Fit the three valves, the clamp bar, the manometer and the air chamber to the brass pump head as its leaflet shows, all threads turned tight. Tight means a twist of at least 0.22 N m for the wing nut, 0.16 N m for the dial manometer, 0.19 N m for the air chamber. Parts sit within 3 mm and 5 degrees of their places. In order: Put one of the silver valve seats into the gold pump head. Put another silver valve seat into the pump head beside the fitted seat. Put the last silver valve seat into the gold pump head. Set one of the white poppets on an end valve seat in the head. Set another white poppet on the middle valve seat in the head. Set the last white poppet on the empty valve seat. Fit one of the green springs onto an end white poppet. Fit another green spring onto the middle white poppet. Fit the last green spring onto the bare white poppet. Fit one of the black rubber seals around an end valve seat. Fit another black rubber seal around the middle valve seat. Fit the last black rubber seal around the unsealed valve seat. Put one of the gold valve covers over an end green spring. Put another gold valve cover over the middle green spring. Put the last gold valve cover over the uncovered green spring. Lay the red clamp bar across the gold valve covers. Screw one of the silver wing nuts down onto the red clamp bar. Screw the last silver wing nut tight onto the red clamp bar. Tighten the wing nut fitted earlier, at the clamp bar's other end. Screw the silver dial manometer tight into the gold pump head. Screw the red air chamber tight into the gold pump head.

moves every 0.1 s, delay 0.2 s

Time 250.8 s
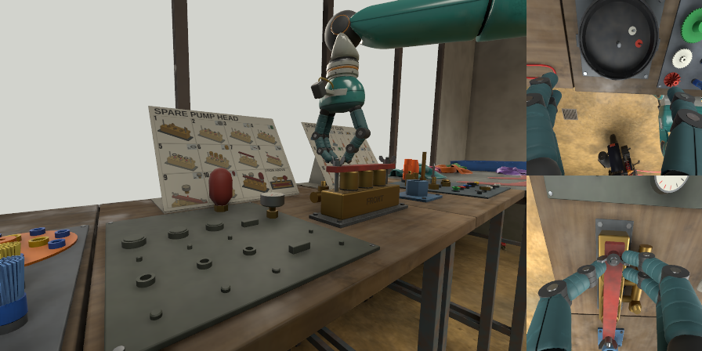C505 R541504366499600500434499575019t500482645i512517647m488518646e602456323 L361488223500600500582500557126t500575645i512426647m488426647e398433158 E466506

R501500499500534500500
R501500498500541500500
R500500500500500500500
hold
hold
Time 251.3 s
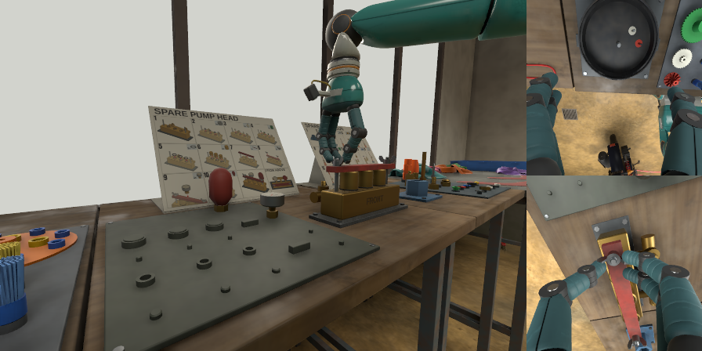C505 R542504366499600500466500594019t500482646i512518647m488518646e603455323 L361488223500600500582500557126t500575645i512426647m488426647e398433158 E466506

hold
hold
R500500500500503500500
R500500499500517500500
R500500498500532500500
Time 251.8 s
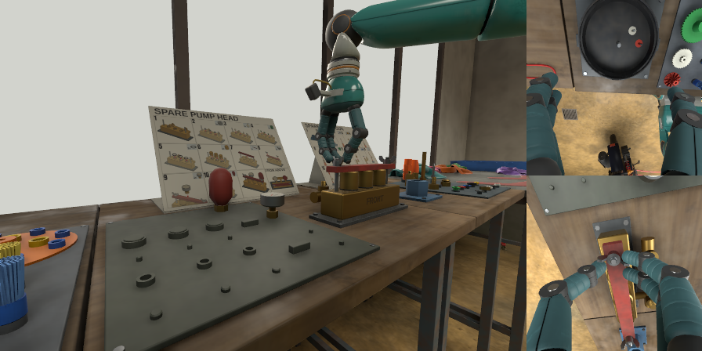C505 R542504366499600500453500588019t500482646i512517647m488518646e603455323 L361488223500600500582500557126t500575645i512426647m488426647e398433158 E466506

R500500498500539500500i500499499
R500500498500540500500
R500500501500486500500
hold
hold
